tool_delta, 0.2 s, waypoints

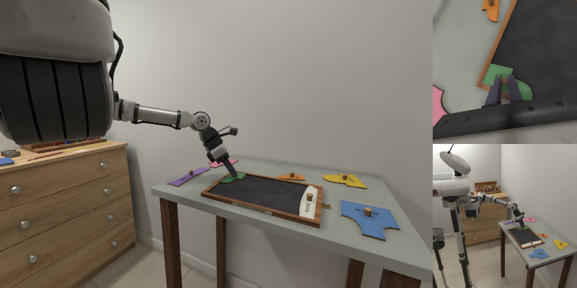R 60 252 675, 54 84 3, 5 0 -100, 16. Base. Camera 282, 0 21 98, 100 1 0

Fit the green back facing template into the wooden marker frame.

R500500501500500500515 B500500500
